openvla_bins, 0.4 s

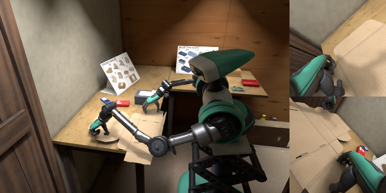R 50 107 1422, 0 88 47, -99 5 -9, 73, tips 13 2 124, 21 89 125, 5 90 125, -12 91 122, -28 93 108. L -260 231 1161, 13 89 43, 96 -1 -28, 27, tips 16 -19 106, 16 -78 108, 6 -44 74, -10 -40 66, -22 -39 60. Base. Camera 1572, -1 -89 -46

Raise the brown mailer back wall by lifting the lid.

128 128 128 128 128 128 153 128 125 128 128 129 128 127 129 127 128 128 128 128 128 128 155 84 97 128 128 128 65 128 128 128 129 129 127 128 128 128 128 128 128 128 128 128 128 128 128
